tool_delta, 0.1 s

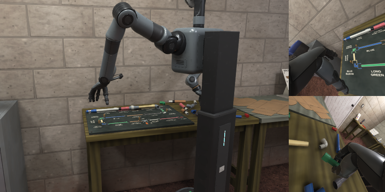R 438 484 1709, 0 100 0, 88 0 -47, 13, tips 17 30 123, 25 59 125, 6 59 124, -13 41 58. L -257 362 1412, -1 100 0, 72 0 -69, 96, tips 17 13 122, 29 -106 123, 6 -107 125, -18 -107 121. Base. Camera 543, 0 23 97, 100 0 0

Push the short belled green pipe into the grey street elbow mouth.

R482477483499500518487t504530487i499483494m500485493r500500499 L500500500 B500500500
